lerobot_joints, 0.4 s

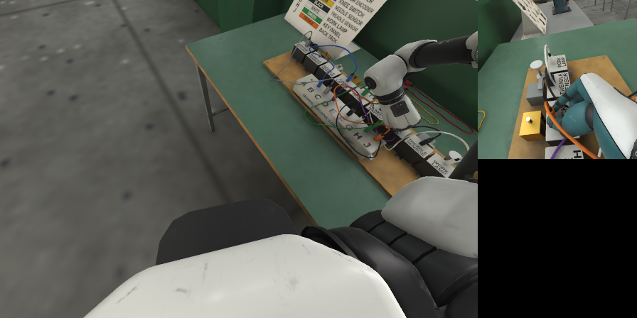R joints -46 126 67 -86 83 15, 337 -668 84, 1 -71 -70, -100 2 -3, 2, tips 16 34 125, 16 56 126, 7 45 63, -10 43 56, -22 42 51. Torso joints 215. Base. Head -12 57. Camera 132 -18 524, 38 -11 -92, -21 -98 3
{"j1.pos": -46.1, "j2.pos": 125.8, "j3.pos": 67.3, "j4.pos": -85.7, "j5.pos": 83.4, "j6.pos": 14.7, "grip.pos": 2, "thumb_x.pos": 16.0, "thumb_y.pos": 33.9, "thumb_z.pos": 124.6, "index_x.pos": 15.9, "index_y.pos": 56.1, "index_z.pos": 125.8, "middle_x.pos": 6.7, "middle_y.pos": 44.9, "middle_z.pos": 62.9, "ring_x.pos": -10.3, "ring_y.pos": 42.8, "ring_z.pos": 56.3, "little_x.pos": -22.0, "little_y.pos": 42.0, "little_z.pos": 51.2, "t1.pos": 214.8, "forward.pos": 0.0, "left.pos": 0.0, "turn_left.pos": 0.0, "pan.pos": -12.3, "tilt.pos": 57.4}

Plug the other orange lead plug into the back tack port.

{"j1.pos": -45.7, "j2.pos": 125.6, "j3.pos": 67.3, "j4.pos": -85.7, "j5.pos": 83.4, "j6.pos": 14.3, "grip.pos": 0, "thumb_x.pos": 15.5, "thumb_y.pos": 36.9, "thumb_z.pos": 122.6, "index_x.pos": 16.0, "index_y.pos": 55.7, "index_z.pos": 123.8, "middle_x.pos": 6.7, "middle_y.pos": 42.4, "middle_z.pos": 68.0, "ring_x.pos": -9.8, "ring_y.pos": 41.3, "ring_z.pos": 60.3, "little_x.pos": -21.5, "little_y.pos": 41.0, "little_z.pos": 53.7, "t1.pos": 214.4, "forward.pos": -0.1, "left.pos": -0.1, "turn_left.pos": 0.0, "pan.pos": -12.3, "tilt.pos": 57.4}
